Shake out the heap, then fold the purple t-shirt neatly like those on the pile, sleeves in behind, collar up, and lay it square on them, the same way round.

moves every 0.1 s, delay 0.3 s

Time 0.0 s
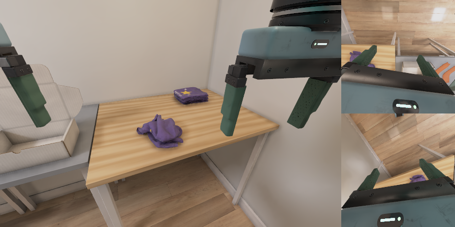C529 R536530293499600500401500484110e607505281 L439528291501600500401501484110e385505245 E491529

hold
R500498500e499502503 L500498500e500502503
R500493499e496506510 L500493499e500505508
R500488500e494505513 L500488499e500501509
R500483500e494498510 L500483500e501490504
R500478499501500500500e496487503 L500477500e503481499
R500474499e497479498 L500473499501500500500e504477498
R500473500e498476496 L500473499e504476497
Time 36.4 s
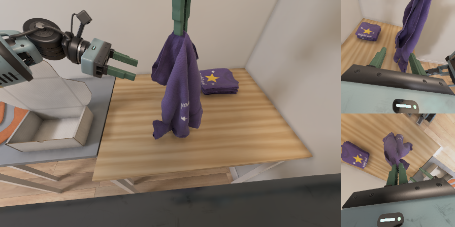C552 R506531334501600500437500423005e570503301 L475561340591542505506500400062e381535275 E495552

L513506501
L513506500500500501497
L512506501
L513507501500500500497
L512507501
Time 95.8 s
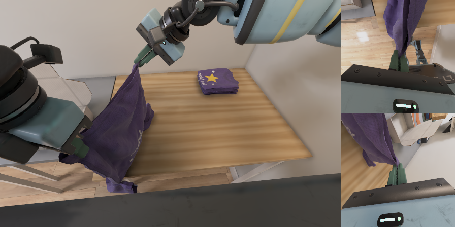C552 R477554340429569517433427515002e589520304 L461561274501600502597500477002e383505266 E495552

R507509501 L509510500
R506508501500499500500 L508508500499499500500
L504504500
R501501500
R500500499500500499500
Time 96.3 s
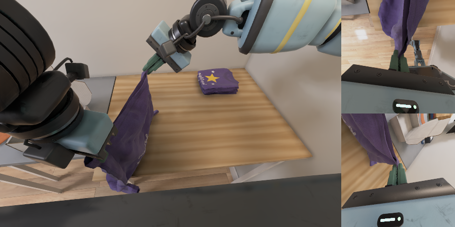C552 R482560340430570515431429514002e593523303 L467567274500600501598500480002e390505273 E495552

hold
hold
hold
hold
hold
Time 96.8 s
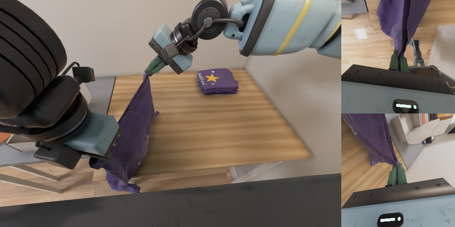C552 R483561340431571515431429514002e593524304 L468568274500600500598500480002e391506274 E495552

hold
hold
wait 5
Le500513507
Le499523512
Le499526513
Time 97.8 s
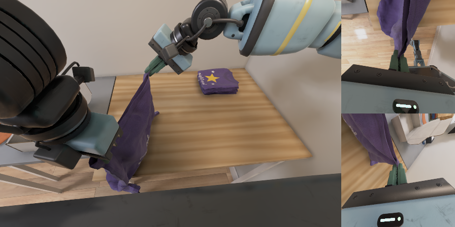C552 R483561340431571514431429514002e593524303 L468568274500600500598500480002e391506274 E495552

Le501524512
Le504524512
R500500500 Le505525513
R501500502e499500500 L503502502e507524513
R504504504499499500500e501502500 L507505504500499500500
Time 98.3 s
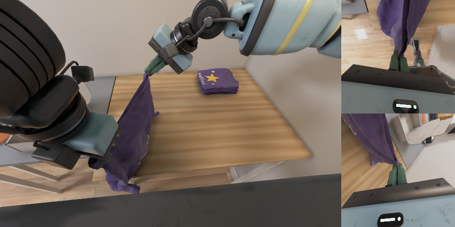C552 R483561340431571515431429514002e593524303 L468568274500600500598500480002e391516279 E495552

R506509506499497499500e502508501 L511509505500498500500
R508511508500497499500e503510501 L515511506501497501500
R510514508500497499500 L518513506500496500500
R512514509500496498500 L520514508500496500500
R512516510500495498500 L521517509500496500500
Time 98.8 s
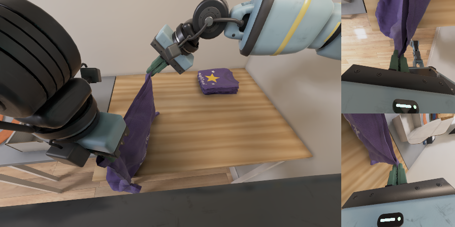C552 R484563341431571513430430513002e594525303 L471570276500600500598500481002e395524284 E495552

R513518510500495498500 L523518510500496500500
R514519511500496498500 L524519510500495499500
R515519511500496498500 L525519509501495499500
R515520510500496498500 L525520509501496500500
R515520509500496498500 L524520509500496500500
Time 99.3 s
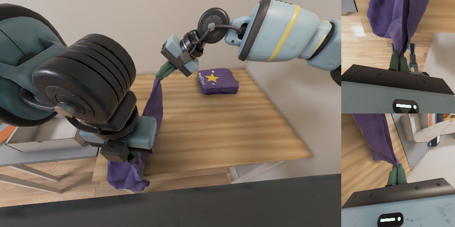C552 R490570346432573508428432509002e595532304 L481577279499600500599501488002e406528291 E495552

R515519509500496498500 L523519508500496499500
R514519508500497498500 L522518507500497499500
R514518506500497498500 L521517507500497500500
R515518506500497498500 L520517506500497500500
R515518506500498498500e502505499 L520517506501498500500
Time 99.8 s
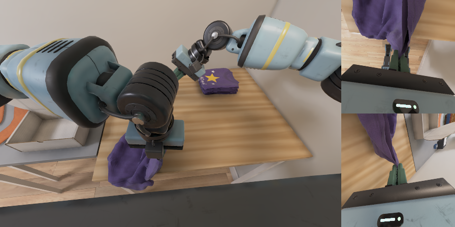C552 R498581351434575503425434503002e597540304 L494588284500600500600500496002e419534297 E495552

R514519506500498498500 L519517506501498500500
R514518505500498498500 L519518506500498500500
R515520505500498498500 L520518506500498499500
R515519506500498499500 L520518505500498499500
R515519505500498499500 L519517505500498500500
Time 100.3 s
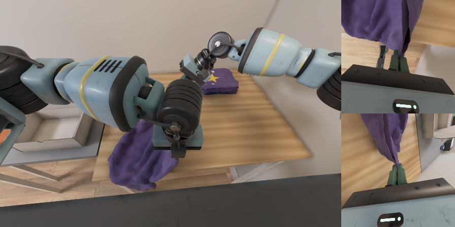C552 R506591355437578499422437499002e598544304 L505598288499600500600501500002e430539299 E495552

R515519504500498498500 L518517505500498500500
R514519504 L518517505501498500500
R514519504501499498500 L517517504
R514519504501499498500 L516517503500498500500
R513518503500499498500 L515516503
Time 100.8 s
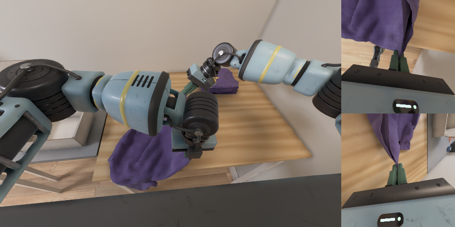C552 R515603358439579496421439496002e599550303 L517609291499600500600501504002e441545300 E495552

R511517502500499498500 L515515503500499499500
R511517502500499498500 L514515502
R511518501500499498500 L512515501500499500500
R511519501500499497500 L512514501
R511519501501499497500e499503500 L513514501
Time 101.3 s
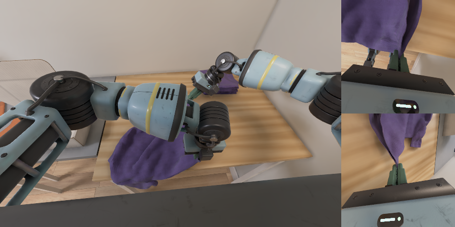C552 R521612360442581496419442495002e600554302 L525617293499600500600501507002e450551299 E495552

R510519501501499497500 L512515501501499500500
R510518501500500497500 L511514501
R509517500500500497500 L510513501
R508515501 L509512501
R507514500500499498500 L507510501
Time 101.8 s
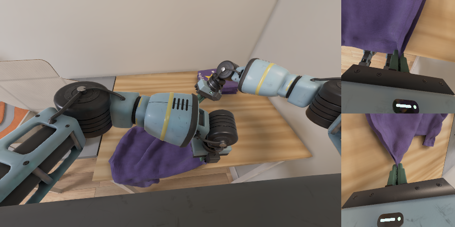C552 R528623361446584495416446493002e600558301 L533626294499600500600501508002e457556297 E495552

R505511500500499498500 L506508501500499499500
R503506501500500498500 L503505501
L501502500500500500500
hold
R500500500
